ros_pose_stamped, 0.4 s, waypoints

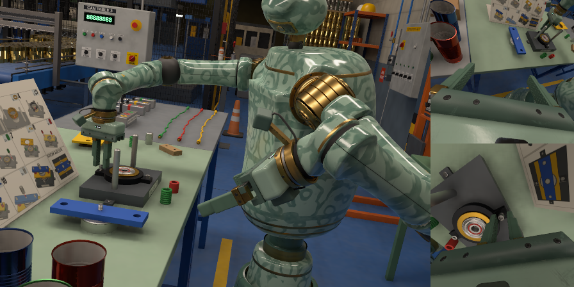R 541 -97 65, -1 0 -100, 87 -50 -1, 21. L 309 462 215, 59 -55 -59, -60 -79 14, 110. Base. Camera 466 1118 470, -19 -95 -25, -98 16 13
right_pose: {position: {x: 0.5405, y: -0.0966, z: 0.0652}, orientation: {x: -0.866, y: -0.501, z: 0.005, w: 0.003}}
right_gripper: {position: 0.0206}
left_pose: {position: {x: 0.3092, y: 0.4618, z: 0.2149}, orientation: {x: 0.855, y: -0.256, z: 0.404, w: 0.202}}
left_gripper: {position: 0.1100}
base: {forward: 0.0000, left: 0.0000, turn_left: 0.000}

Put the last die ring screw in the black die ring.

right_pose: {position: {x: 0.5405, y: -0.0969, z: 0.0640}, orientation: {x: -0.841, y: -0.542, z: 0.006, w: 0.003}}
right_gripper: {position: 0.0254}
left_pose: {position: {x: 0.3089, y: 0.4611, z: 0.2152}, orientation: {x: 0.855, y: -0.256, z: 0.404, w: 0.202}}
base: {forward: 0.0001, left: -0.0001, turn_left: 0.001}
